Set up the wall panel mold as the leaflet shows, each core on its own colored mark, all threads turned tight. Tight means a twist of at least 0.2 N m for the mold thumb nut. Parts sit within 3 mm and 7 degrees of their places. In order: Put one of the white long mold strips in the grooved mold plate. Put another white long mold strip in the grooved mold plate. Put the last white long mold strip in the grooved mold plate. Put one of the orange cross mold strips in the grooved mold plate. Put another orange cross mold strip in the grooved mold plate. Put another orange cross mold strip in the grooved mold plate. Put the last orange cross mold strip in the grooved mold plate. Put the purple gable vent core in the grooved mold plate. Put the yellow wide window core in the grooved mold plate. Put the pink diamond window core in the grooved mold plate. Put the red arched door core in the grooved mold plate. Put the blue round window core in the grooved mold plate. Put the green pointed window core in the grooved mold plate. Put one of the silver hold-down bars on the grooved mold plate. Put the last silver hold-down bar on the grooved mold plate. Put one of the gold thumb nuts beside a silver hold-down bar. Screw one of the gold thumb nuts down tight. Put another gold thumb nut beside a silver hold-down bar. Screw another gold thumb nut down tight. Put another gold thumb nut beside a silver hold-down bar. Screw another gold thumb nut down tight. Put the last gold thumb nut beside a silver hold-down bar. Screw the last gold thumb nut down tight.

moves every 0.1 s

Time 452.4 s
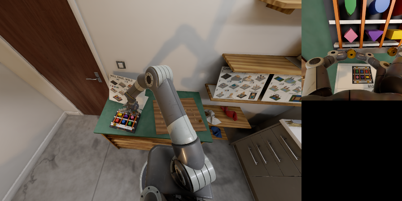C553 R461719377495600502408494540021t500476657i530627655m500521659r470626655e511573334

R500501500500552500500
R500501500500538500500
R500501500500516500500
hold
hold
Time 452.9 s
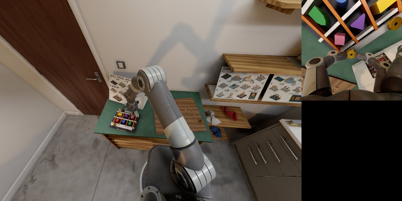C553 R461719377497600505442494582021t500476657i530627655m500521659r470626655e504571329

R500499500t500502499m500497499
R500497500500496500500t500501500m500499500
R500498500500478500500t500499500m500501500
R500499500500459500500t500497500m500503500
R501500500500450500500m500504500
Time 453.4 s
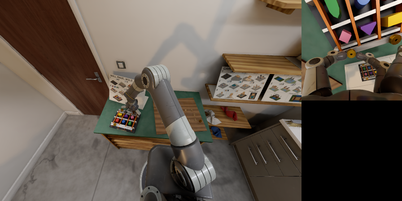C553 R461718377495600503413494550024t500475657i530627655m500522659r470626655e509571332

R500500500500449500500i500499501r500499501
R500500499500449500500m500502501
R500500500500449500500t500499501i500498502
R501500500500450500500m500501501
R501500500499451500500m500501500r500500501
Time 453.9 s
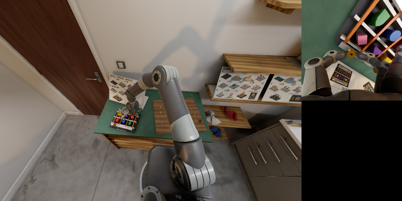C553 R462718377495600498411495455028t500472658i530625657m500524660r470625656e520576339

R500500500499452500500
R500501500500452500500
R500500500500452501500
R500500499500452500500
R500500500500452500500
